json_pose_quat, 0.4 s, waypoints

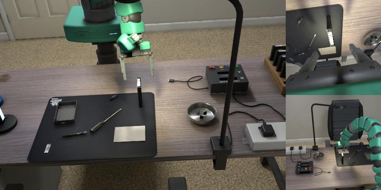R 621 210 146, 39 5 -92, -12 99 1, 92. Camera 1578 265 804, -78 -4 -62, 0 100 -6
{"arm": {"position": [0.621, 0.210, 0.146], "rotation": [0.201, -0.061, 0.978, 0.015], "gripper": 0.092}}

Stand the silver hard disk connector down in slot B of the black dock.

{"arm": {"position": [0.622, 0.192, 0.140], "rotation": [0.217, -0.261, 0.936, 0.089]}}
